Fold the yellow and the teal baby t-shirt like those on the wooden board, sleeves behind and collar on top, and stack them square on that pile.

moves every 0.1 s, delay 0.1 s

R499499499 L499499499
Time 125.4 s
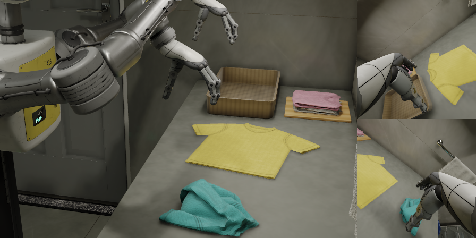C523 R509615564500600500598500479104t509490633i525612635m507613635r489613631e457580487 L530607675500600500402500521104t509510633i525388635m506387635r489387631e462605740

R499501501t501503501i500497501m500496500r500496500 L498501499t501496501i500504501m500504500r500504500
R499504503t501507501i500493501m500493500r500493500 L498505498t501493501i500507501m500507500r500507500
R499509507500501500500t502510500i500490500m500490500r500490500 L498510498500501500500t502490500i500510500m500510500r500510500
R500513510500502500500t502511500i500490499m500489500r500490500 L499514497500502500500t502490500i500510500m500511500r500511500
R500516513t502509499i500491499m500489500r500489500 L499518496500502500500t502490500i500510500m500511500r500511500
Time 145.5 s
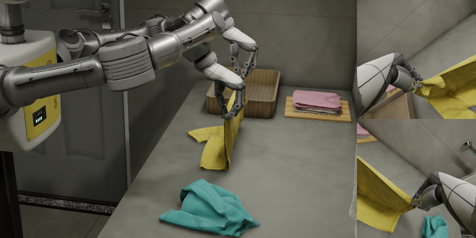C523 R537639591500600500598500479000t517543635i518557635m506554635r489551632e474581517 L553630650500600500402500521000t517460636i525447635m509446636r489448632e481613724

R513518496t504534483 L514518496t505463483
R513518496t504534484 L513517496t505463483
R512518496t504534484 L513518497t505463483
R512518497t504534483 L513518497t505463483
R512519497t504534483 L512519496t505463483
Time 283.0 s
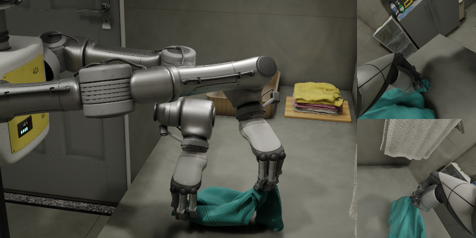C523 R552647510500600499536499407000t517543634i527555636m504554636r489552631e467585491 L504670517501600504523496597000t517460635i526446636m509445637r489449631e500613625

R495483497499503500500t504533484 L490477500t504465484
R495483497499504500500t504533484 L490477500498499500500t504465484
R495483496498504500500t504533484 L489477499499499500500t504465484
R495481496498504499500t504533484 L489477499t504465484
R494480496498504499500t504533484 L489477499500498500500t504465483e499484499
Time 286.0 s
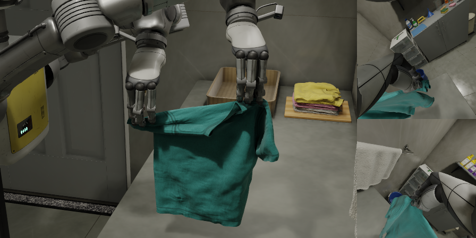C523 R539591496500599483505483402000t517543634i527555636m504554636r489552631e456553501 L482608508500600500512500599000t517460635i526446636m509445638r489449631e493576619

Rt504533484 Lt505464483
R499499502t504533484 Lt505464483
Rt504533484 Lt505464483
Rt504533484 Lt505464483
Rt504533484 Lt505464483
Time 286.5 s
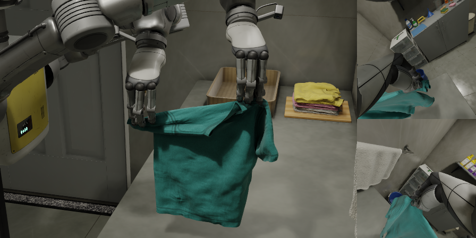C523 R539591497501599483505483402000t517543634i527555636m504554636r489552631e456553501 L482608508500600500512500599000t517460635i526446636m509445638r489449631e493576619

Rt504533484 Lt505464483
Rt504533484 Lt505464483
Rt504533484 Lt505464483
R500499501500500499500t504533484 L500499501t505464483
R504499500500500498500t504533484 L504499500499500499500t505464483
R508499498500500498500t504533484 L508499498499500498500t505464483
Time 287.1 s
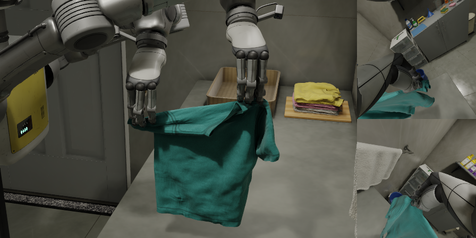C523 R540591496502599483505483402000t517543634i527555636m504554636r489552631e456553501 L483608508500600500512500599000t517460635i526446636m509445638r489449631e493576619

R513499496500500497500t504533484 L513500497500500497500t505464483
R516501496500500496500t504533484 L517501496500500496500t505464483
R518502496500500495500t504533484 L518502495499500495500t505464483
R518503495499500495500t504533484 L518502496499500495500t505464483
R517503496499500495500t504533484 L517503496499500495500t505464483
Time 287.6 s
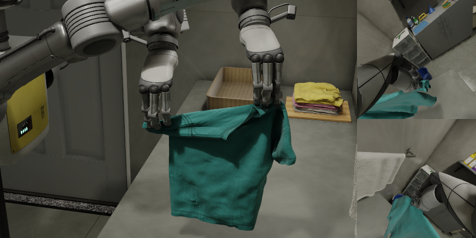C523 R550592494508598483504483402000t517543634i527555636m504554636r489552631e460558506 L492609505507600499512500599000t517460635i526446636m509445638r489449631e493577616

R515504497500500494500t504533484 L515504497499500494500t505464483
R513505498500500494500t504533484 L513505497499500494500t505464483
R511505497500500494500t504533484 L511506498499500495500t505464483
R509506498500500494500t504533484 L509507499499500495500t505464483
R507507499500500495500t504533484 L507507499499500495500t505464483
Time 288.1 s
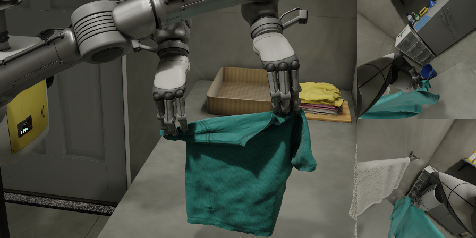C523 R557595492517597483502483402000t517543634i527555636m504554636r489552631e463561508 L499612504516599498512500599000t517460635i526446636m509445638r489448631e493579615

R505507499500500495500t504533484 L505507499500500495500t505464483e500501500
R503507500500500495500t504533484 L503508500500500495500t505464483
R501507500500500495500t504533484 L501507500499500495500t505464483
R499508501500500496500t504533484 L500509501499500496500t505464483
R498510502t504533484 L498511502t505464483
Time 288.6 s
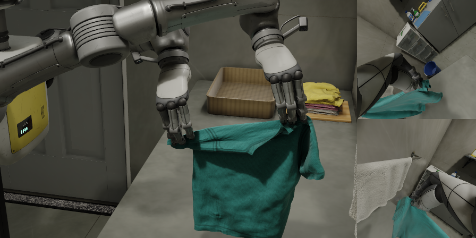C523 R560600491525595483501483402000t517543634i527555636m504554636r489552631e463563504 L502617503524597497512500599000t517460635i526446636m509445638r489448631e494580616

R496512502t504533484 L497513503t505464483
R495514503t504533484 L495515504t505464483
R494515504500501501500t504533484 L493514504500500501500t505464483
R492513505500501502500t504533484 L493513505500500502500t505464483
R491510506500500502500t504533484 L492511506500500502500t505464483
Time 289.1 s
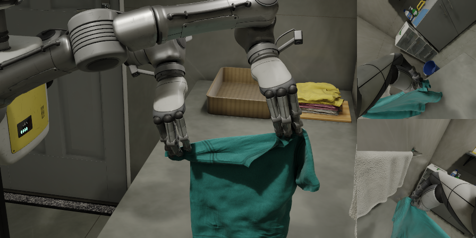C523 R559607492525595483500483402000t517543634i527555636m504554636r489552631e462564501 L500624504524597497512500599000t517460635i526446636m509445638r489448631e495584618

R490507507500500502500t504533484 L490508507500500503500t505464483
R489506508500501503500t504533484 L488506507501500503500t505464483
R488505510500501504500t504533484 L488505509501499503500t505464483
R488505511500500504500t504533484 L488506510501500504500t505464483
R489505512500500504500t504533484 L489506510500500504500t505464483
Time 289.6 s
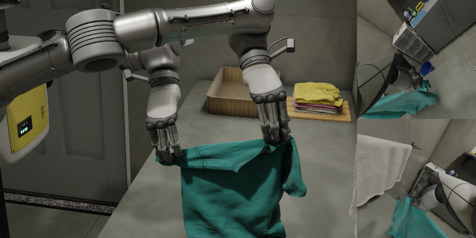C523 R552612496519597483501482402000t517543634i527555636m504554636r489552631e461563499 L495630508518598498512500599000t517460635i526446636m509445638r489448631e497587621

R490506512500500503500t504533484 L490506510500500503500t505464483
R491506513500499503500t504533484 L491506511500500503500t505464483e502502509
R492506513500499503500t504533484 L492506511501500503500t505464483e502502509
R493506514500498503500t504533484 L492506512501500503500t505464483
R494506513500498503500t504533484 L494506512t505464483
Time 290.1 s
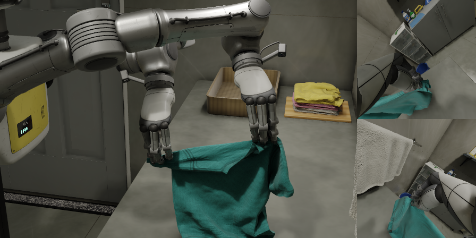C523 R549615502514597483503482402000t517543634i527555636m504554636r489552631e461563500 L490633513514599499512500599000t517460635i526446636m509445638r489448631e498588625

R496507513t504533484 L496506512500500502500t505464483
R498507513500499502500t504533484 L497507511500500503500t505464483
R499507512501499502500t504533484 L499508511t505464483
R500507512501499501500t504533484 L500508511501500501500t505464483
R500507512501499501500t504533484 L500508510t505464483
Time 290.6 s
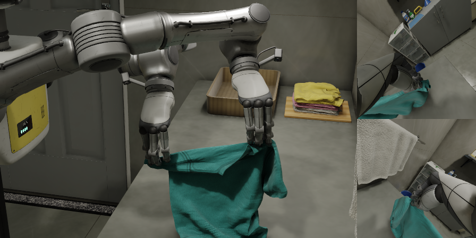C523 R547620509511598484506483402000t517543634i527555636m504554636r489552631e463565502 L489637519510599499512500599000t517460635i526446636m509445638r489448631e499591631

R501508512501498501500t504533484 L500508510500500501500t505464483
R501509512t504533484 L500508511500500501500t505464483
R501509512501499501500t504533484 L501509511t505464483
R501508512501499501500t504533484 L501509511500500501500t505464483
R501508512t504533484 L501508511t505464483
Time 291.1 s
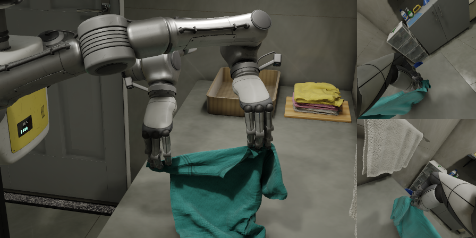C523 R549625516509599486509485402000t517543634i527555636m504554636r489552631e466568506 L490643525508600499512500599000t517460635i526446636m509445638r489448631e501596637

R501508511501499500500t504533484 L501508510t505464483
R500506509t504533484 L500507508t505464483
R500505507500499501500t504533484 L499504505501500501500t505464483
R499503504t504533484 L500502504t505464483
Rt504533484 L500501502t505464483
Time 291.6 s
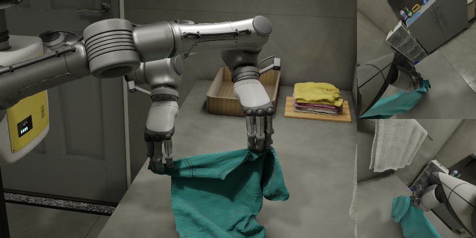C523 R549629520508599487511486402000t517543634i527555636m504554636r489552631e467570509 L491646528507600500512500599000t517460635i526446636m509445638r489448631e501598641

R499499500t504533484 Lt505464483
Rt504533484 Lt505464483
Rt504533484 Lt505464483
Rt504533484 Lt505464483
Rt504533484 Lt505464483
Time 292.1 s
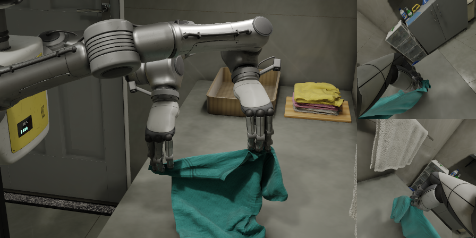C523 R549629520508599487511486402000t517543634i527555636m504554636r489552631e468570509 L491646529507600500512499599000t517460635i526446636m509445638r489448631e501598641

Rt504533484 Lt505464483
Rt504533484 Lt505464483
Rt504533484 Lt505464483
Rt504533484 Lt505464483
Rt504533484 Lt505464483
Rt504533484 Lt505464483
R499500501t504533484 L499500502t505464483
R499501503t504533484 L499502504t505464483
R500503507501499500500t504533484 L500504506t505464483
R501505510501498500500t504533484 L501506508499499500500t505464483
R502507512501497500500t504533484 L502507511t505464483
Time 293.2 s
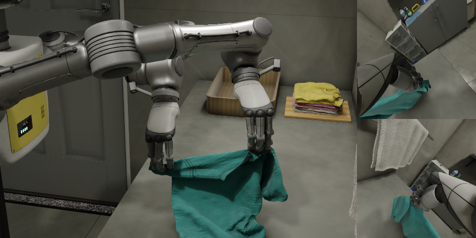C523 R550630522508599487511486402000t517543634i527555636m504554636r489552631e468571510 L491647530507600500512500599000t517460635i526446636m509445638r489448631e501599642

R502509513501497500500t504533484 L502508512500499500500t505464483
R502509513501497500500t504533484 L502509513t505464483
R502509513501497499500t504533484 L501509512500499500500t505464483
R502509514501497499500t504533484 L501509512500498500500t505464483
R502509514501497500500t504533484 L502509513t505464483
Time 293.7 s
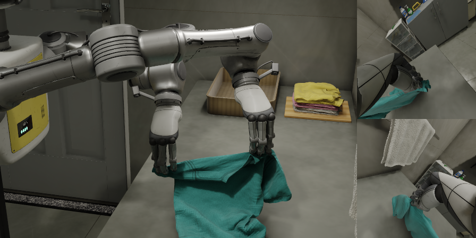C523 R552635528509599489517488402000t517543634i527555636m504554636r489552631e470574513 L493652536507600499510500600000t517460635i526446636m509445638r489448631e501602649

R502509514501497500500t504533484 L502509513501499500500t505464483e499504513
R501509514501497500500t504533484 L502509512t505464483e499504512
R501509513t504533484 L502509511500499500500t505464483e499506512
R502509512501498500500t504533484 L502509511500498500500t505464483e498506511
R502509513501497500500t504533484 L502509512t505464483
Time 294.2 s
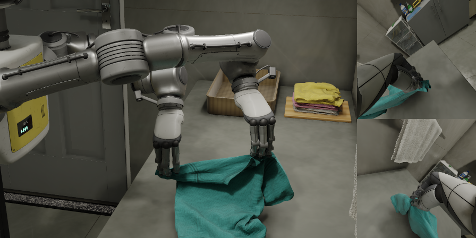C523 R553641537509599491521490403000t517544634i527555636m504554636r489552631e472578519 L494657543507600499507500600000t517460635i526446636m509445638r489448631e500605657

R502509513501497500500t504533484 L501510512t505464483
R502507513501497499500t504533484 L502507511t505464483
R502510513500497500500t504533484 L501510512500499500500t505464483
R502509513500497500500t504533484 L501510512t505464483
R502510513501497500500t504533484 L502510512500499500500t505464483
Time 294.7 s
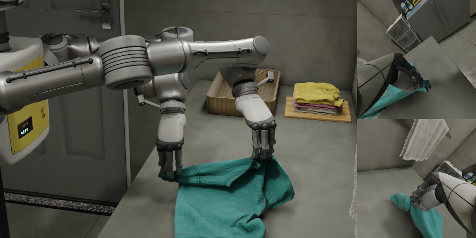C523 R555647544509599493527491404000t517544634i527555636m504554636r489552631e473583524 L496663550507600499506500600000t517460635i526446636m509445638r489448631e499609664

R502509512501497500500t504533484 L502509511t505464483
R502509512501497500500t504533484 L501509510501499500500t505464483
R502509513501497500500t504533484 L501509511t505464483
R501510513501497500500t504533484 L501508510500499499500t505464483
R501510513501497500500t504533484 L501507509t505464483
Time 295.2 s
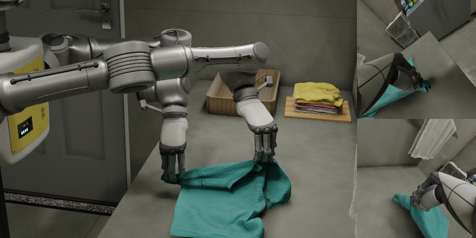C523 R557652551509599495532492406000t517544634i527555636m504554636r489552631e474586528 L497668556507600500504500600000t517460635i526446636m509445638r489448631e497612668

R502509512501497500500t504533484 L501508509500499500500t505464483
R502510512502496500500t504533484 L502508508t505464483
R502510512502495500500t504533484 L501508508500499500500t505464483
R501510512502495500500t504533484 L501508507t505464483
R501510513502495500500t504533484 L500508507500499500500t505464483
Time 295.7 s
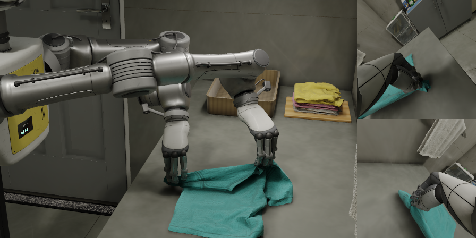C523 R559658558508600497538494408000t517544634i527555636m504554636r489552631e475591532 L499672561507600500503500600000t517460635i526446636m509445638r489448631e496615673

R501510512502496500500t504533484 L501507507t505464483
R502510511502496501500t504533484 L501506507501499500500t505464483
R502510511502495501500t504533484 L500505506501499500500t505464483
R501510511502495500500t504533484 L500505506500499500500t505464483
R501511510502495500500t504533484 L500503506500498500500t505464483
